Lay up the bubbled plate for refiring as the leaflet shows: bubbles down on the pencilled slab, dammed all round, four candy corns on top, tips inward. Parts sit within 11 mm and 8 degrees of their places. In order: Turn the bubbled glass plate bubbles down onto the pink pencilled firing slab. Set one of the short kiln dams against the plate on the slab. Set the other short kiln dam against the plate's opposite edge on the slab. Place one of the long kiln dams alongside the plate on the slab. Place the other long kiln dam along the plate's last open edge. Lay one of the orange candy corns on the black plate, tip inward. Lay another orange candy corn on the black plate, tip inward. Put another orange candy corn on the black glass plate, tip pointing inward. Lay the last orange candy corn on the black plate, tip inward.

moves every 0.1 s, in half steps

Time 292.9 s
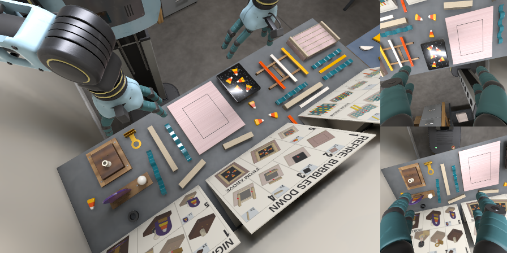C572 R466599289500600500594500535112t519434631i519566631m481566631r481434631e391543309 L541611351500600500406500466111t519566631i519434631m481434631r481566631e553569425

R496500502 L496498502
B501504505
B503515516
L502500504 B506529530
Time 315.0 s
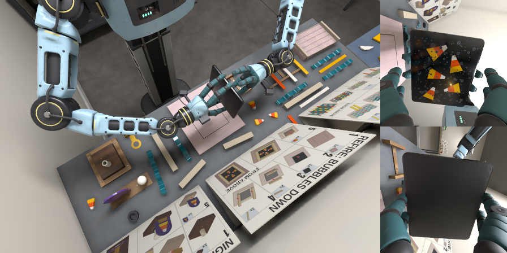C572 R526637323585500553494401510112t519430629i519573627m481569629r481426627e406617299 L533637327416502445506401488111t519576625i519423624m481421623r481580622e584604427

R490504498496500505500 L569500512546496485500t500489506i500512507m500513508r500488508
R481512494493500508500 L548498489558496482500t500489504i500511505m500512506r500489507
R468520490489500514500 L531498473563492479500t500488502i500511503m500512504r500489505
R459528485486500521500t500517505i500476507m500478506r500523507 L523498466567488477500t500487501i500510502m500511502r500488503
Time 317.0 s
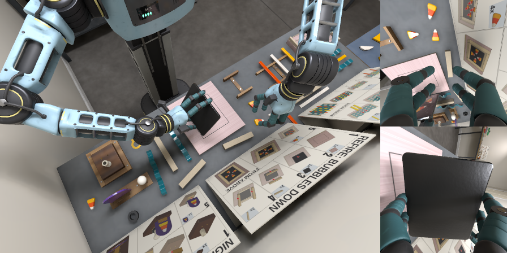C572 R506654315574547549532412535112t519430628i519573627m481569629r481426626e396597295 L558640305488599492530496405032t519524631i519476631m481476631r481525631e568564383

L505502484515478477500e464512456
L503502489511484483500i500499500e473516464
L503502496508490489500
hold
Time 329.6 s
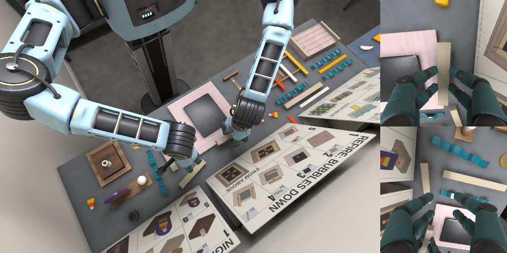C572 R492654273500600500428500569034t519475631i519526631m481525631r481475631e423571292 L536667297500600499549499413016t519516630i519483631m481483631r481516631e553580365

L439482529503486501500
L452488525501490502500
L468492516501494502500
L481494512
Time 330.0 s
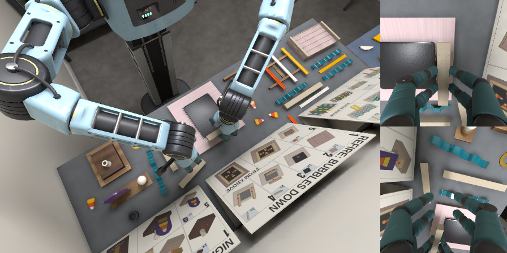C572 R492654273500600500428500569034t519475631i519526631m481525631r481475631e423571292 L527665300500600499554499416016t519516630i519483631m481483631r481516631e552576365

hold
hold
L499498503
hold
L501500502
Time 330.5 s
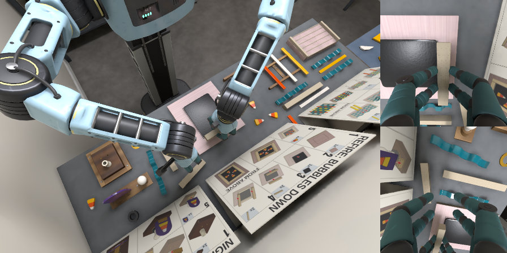C572 R492654273500600500428500569034t519475631i519526631m481525631r481475631e423571292 L526665301500600500554500416016t519516630i519483631m481483631r481516631e552576365

L504512498500498500500
L504524495
L504536495
L502542499
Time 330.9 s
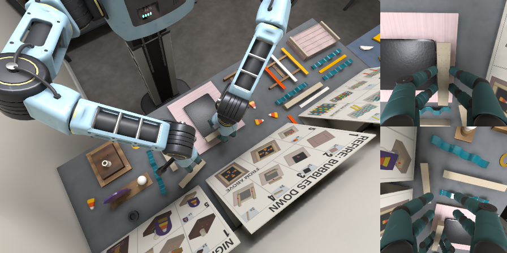C572 R492654273500600500428500569034t519475631i519526631m481525631r481475631e423571292 L527669300500600500555500417016t519516630i519483631m481483631r481516631e551578364

L499536503
L496528506
L496516506499500498500
hold
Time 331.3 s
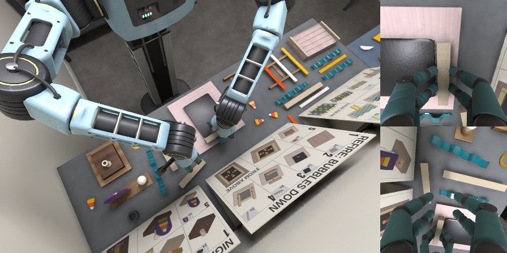C572 R492654273500600500428500569034t519475631i519526631m481525631r481475631e423571292 L527673300500600500555500417016t519516630i519483631m481483631r481516631e550582364

hold
hold
L500498504
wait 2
Lt500493498i500511496m500512496r500488496
Lt499500500i500499500m500499500r500499500
Lt500502500i500498500m500498500r500502500
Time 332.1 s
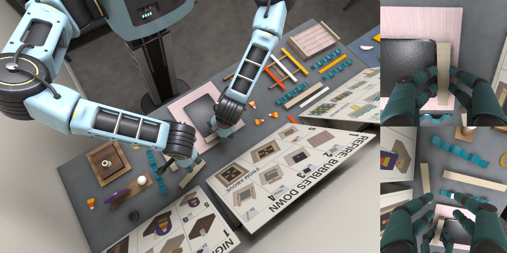C572 R492654273500600500428500569034t519475631i519526631m481525631r481475631e423571292 L527674300500600500555500417018t518516631i519482631m481482631r481516631e550582364

Lt500504500i500496500m500496500r500504500
Lt500508500i500493500m500494500r500509500
Lt500507500m500494500
hold
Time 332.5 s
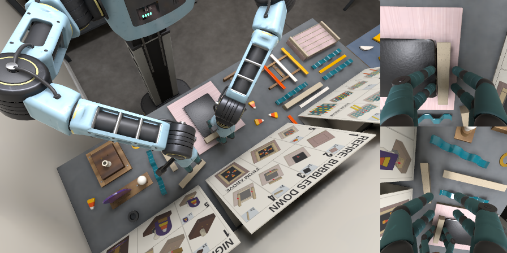C572 R492654273500600500428500569034t519475631i519526631m481525631r481475631e423571292 L527673300500600500555500417031t518524631i519476631m481477631r481523631e550582364

hold
hold
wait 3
R507504492 L499478503
R516510478 L502454504
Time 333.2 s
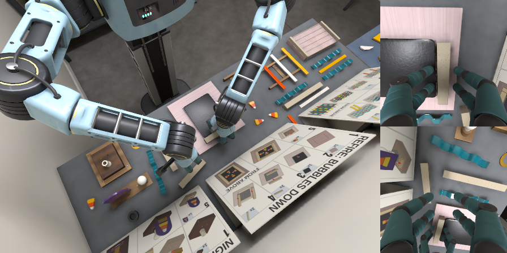C572 R492654273500600500428500569034t519475631i519526631m481525631r481475631e423571292 L527673300500600500555500417034t518525631i519474631m481474631r481526631e550581364

R525518465 L505420504
R531522455 L515398508
R531524455 L536388518
R530520458497500499500 L560392530
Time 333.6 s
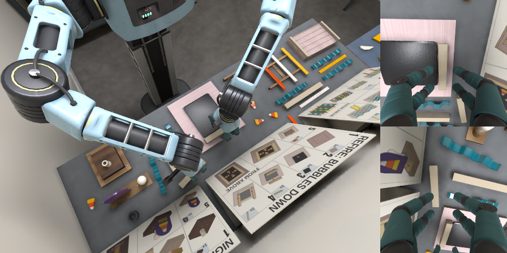C572 R497657266500600501428499569035t519475631i519526631m481525631r481475631e430576292 L529659301500600499555499417035t518525631i519474631m481474631r481526631e554573367

R524516468 L588414545
R519512475 L609440555
L623464561e565476570
R505502493 L630478562
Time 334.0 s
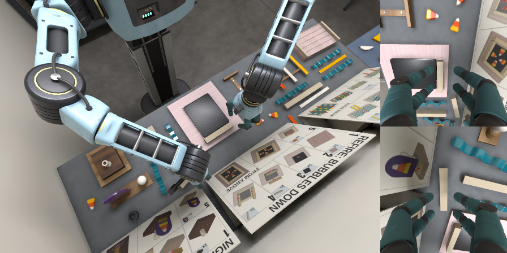C572 R500660261500600500428500569035t519475631i519526631m481525631r481475631e435579293 L544648308500600499555499417035t518525631i519474631m481474631r481526631e564566378

R502500499 L631486563502502499500
L631490563
L629490564e554518576
L631490563e548522572
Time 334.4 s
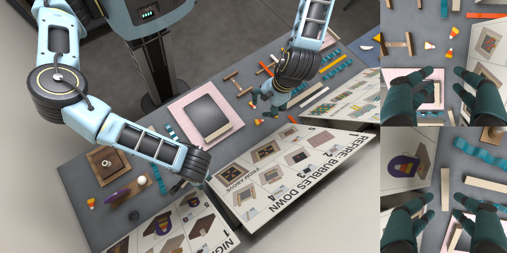C572 R501660261500600500428500569035t519475631i519526631m481525631r481475631e435579293 L565646318500600499554499416035t518525631i519474631m481474631r481526631e574565390

L631490563502500499500
L631490563
L628490562
L628490562e525528550
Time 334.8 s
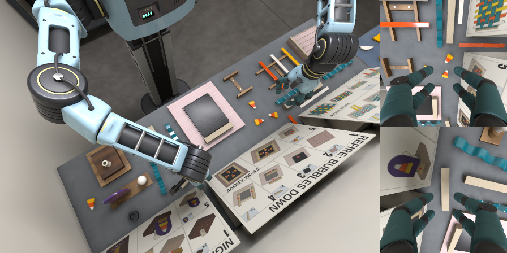C572 R501660261500600500428500569035t519475631i519526631m481525631r481475631e435579293 L586644327500600499554500416035t518525631i519474631m481474631r481526631e580568401

L628492562e522532543
L627496563e517530534
L620506560
L606518554
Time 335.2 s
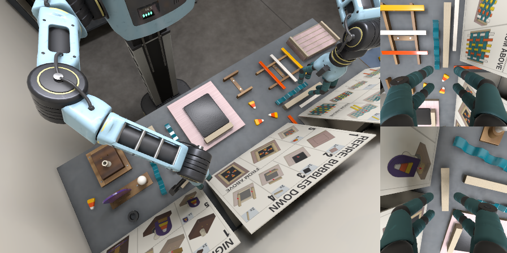C572 R501660261500600500428500569035t519475631i519526631m481525631r481475631e435579293 L607644337499600500554500416035t518525631i519474631m481474631r481526631e583573409

L584532542
L561544532
L537546519501502497500
L520542512
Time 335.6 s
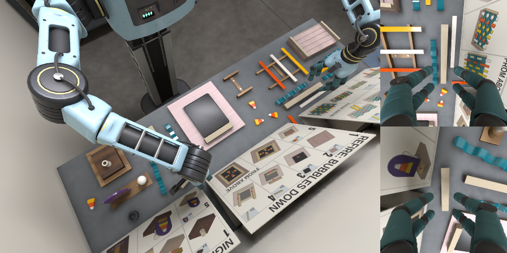C572 R501660261500600500428500569035t519475631i519526631m481525631r481475631e435579293 L619650343500600500554500416035t518525631i519474631m481474631r481526631e584577409

L507526505
hold
hold
hold
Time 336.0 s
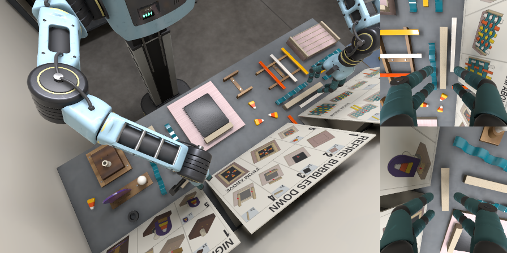C572 R501660261500600500428500569035t519475631i519526631m481525631r481475631e435579293 L620653343500600500554500416035t518525631i519474631m481474631r481526631e584578409

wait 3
R496500500 L496498500
hold
hold
R496514500
R495532503
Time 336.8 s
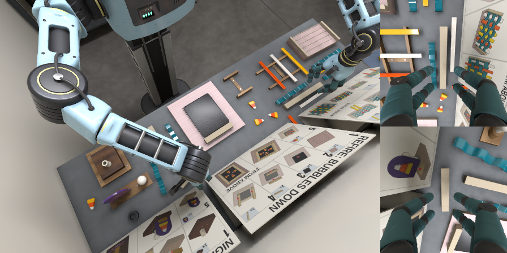C572 R500660261500600500428500569035t519475631i519526631m481525631r481475631e435579293 L620653343501600500554500416035t518525631i519474631m481474631r481526631e584578408

R495554503
R495566503
R496568502
R496562502
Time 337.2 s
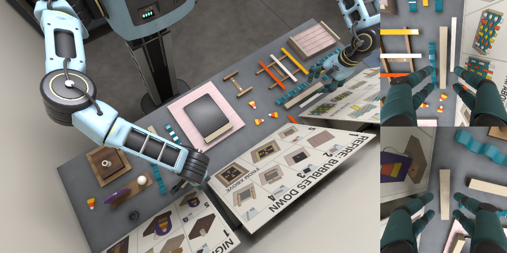C572 R500670261500600500428500569035t519475631i519526631m481525631r481475631e437585293 L620653343501600500554500416035t518525631i519474631m481474631r481526631e584578408

R497548504
R497538504
R496522502
hold
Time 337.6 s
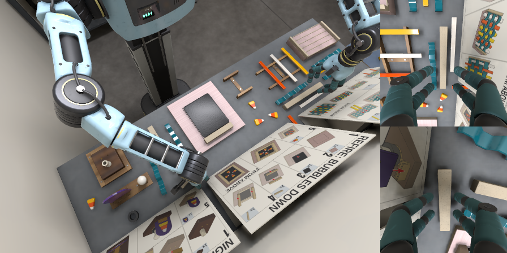C572 R500677261500600500428500569035t519475631i519526631m481525631r481475631e438589293 L620653343501600500554500416035t518525631i519474631m481474631r481526631e584578408

hold
hold
hold
Rt500505500i500495500m500495500r500505500
hold
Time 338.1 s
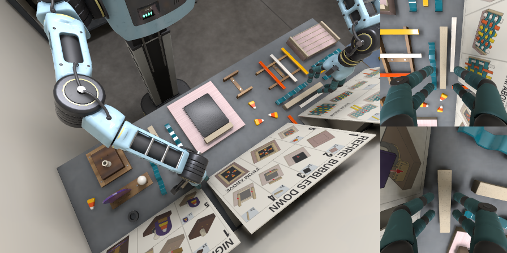C572 R500677261500600500428500569030t519477631i519524631m481523631r481477631e438589293 L620653343500600500554500416035t518525631i519474631m481474631r481526631e584578408

Rt500505500i500495500m500495500r500505500
Rt500505500i500495500m500495500r500505500
Rt500505500i500495500m500495500r500505500
Rt500505500i500495500m500494500r500505500
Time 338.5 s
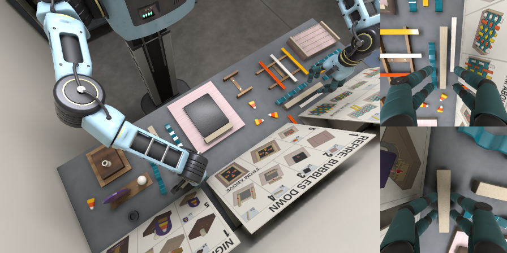C572 R500677261500600500428500569019t519483631i519519631m481518632r481483631e438589293 L620653343500600500554500416035t518525631i519474631m481474631r481526631e584578408

Rt500501500i500499500m500499500r500505500
Rt500503498i500495498m500494498r500505498
Rt500509496i500486495m500486494r500513495
Rt500514494i500478491m500477490r500520491
R496490502t500515494i500477490m500476489r500522490
R497472504m500477490e502482499
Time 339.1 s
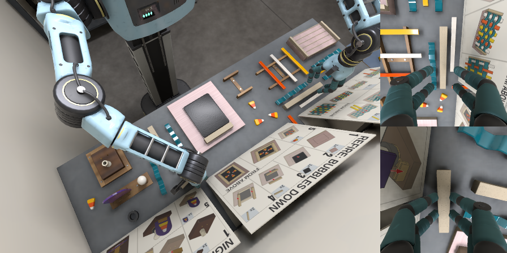C572 R500677261500600500428500569016t519484630i519517631m481517631r481484631e438589293 L620653343500600500554500416035t518525631i519474631m481474631r481526631e584578408

R498450514
R497432533500502500500
R497428564500506500500
R498440598500508500500
